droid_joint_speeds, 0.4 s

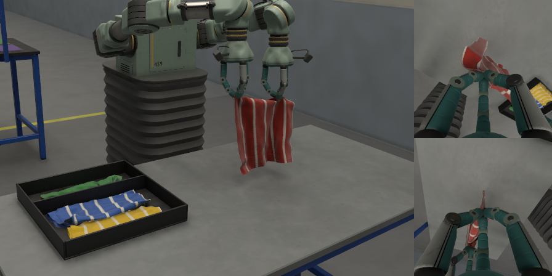R joints 112 12 -102 56 -109 111 22, 635 -100 301, 11 0 -99, -96 26 -11, 3, tips 0 -9 146, 8 5 146, -9 5 146. L joints 110 8 -104 54 -106 107 -11, 636 64 275, 10 -1 -99, 93 -35 10, 0, tips 0 10 146, 3 -4 146, -6 -2 142. Torso joints 395. Base. Camera 1668 -1005 655, -74 58 -34, 60 80 4

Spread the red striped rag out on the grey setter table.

[0.00, 0.01, 0.00, 0.02, 0.00, 0.00, 0.01, 0.79, 0.000, 0.000, 0.000, 0.000, 0.000, 0.000, 0.000, 0.000, 0.000, 0.00, 0.01, 0.00, 0.02, 0.00, 0.00, 0.01, 0.83, 0.000, 0.000, 0.000, 0.000, 0.000, 0.000, 0.000, 0.000, 0.000, 0.000, 0.000, 0.000, 0.000]
